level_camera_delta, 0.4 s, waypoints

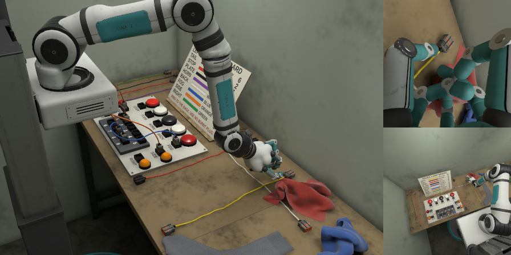R 295 832 1056, 71 65 27, 52 -24 -82, 29, tips 0 -35 147, 25 -8 108, -4 -6 133, -14 20 147, 20 7 93. Base. Camera 894, 0 54 84, 100 -1 0

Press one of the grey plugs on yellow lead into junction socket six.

R507507504501498500499t500500500i500500501m500500500r500500500l499500501 B500500500
